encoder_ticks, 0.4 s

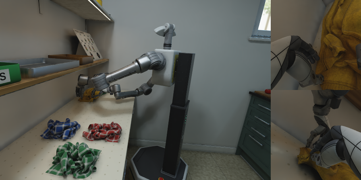R joints 30 -1 -55 73 -41 -37 70, 659 190 849, 55 27 -79, 71 34 62, 0, tips 19 51 132, 24 61 136, 6 62 136, -11 53 131. L joints 49 45 -57 81 53 -42 17, 776 235 839, 8 -1 -100, -86 50 -7, 39, tips 14 -23 134, 25 -78 135, 7 -79 135, -11 -79 131. Torso joints 751. Base. Camera -281 1248 1313, 42 -87 -26, -89 -45 7
2395,2035,1422,2882,1578,1623,2848,0,19,51,132,24,61,136,6,62,136,-11,53,131,2606,2557,1397,2966,2653,1569,2239,39,14,-23,134,25,-78,135,7,-79,135,-11,-79,131,751,0,0,2048

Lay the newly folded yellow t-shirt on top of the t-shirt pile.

2395,2036,1422,2882,1578,1623,2848,0,22,79,115,21,38,125,6,47,129,-11,53,131,2601,2545,1394,2944,2651,1582,2229,40,14,-23,134,25,-78,135,7,-79,135,-11,-78,131,751,0,0,2048
